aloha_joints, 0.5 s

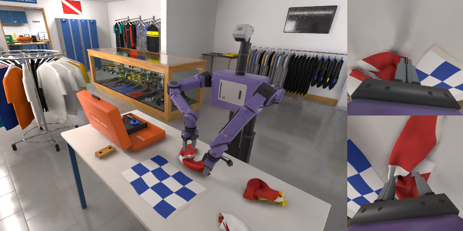R joints 84 23 79 90 -69 -91 24, 491 -41 94, 0 0 -100, -95 32 0, 52. L joints 111 10 19 77 0 -44 -57, 559 144 55, -3 -26 -97, 97 23 -10, 6. Torso joints 826. Base. Camera 1297 604 776, -65 -64 -41, -71 71 2
[1.932, 0.171, 0.340, 1.350, 0.008, -0.764, -0.995, 0.07, 1.460, 0.404, 1.375, 1.579, -1.207, -1.586, 0.424, 0.55, 0.826, 0.000, 0.000, 0.000]

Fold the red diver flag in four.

[1.805, 0.243, 0.333, 1.081, 0.211, -1.147, -0.764, 0.00, 1.490, 0.340, 1.303, 1.642, -1.226, -1.524, 0.888, 0.55, 0.825, 0.000, 0.000, 0.000]
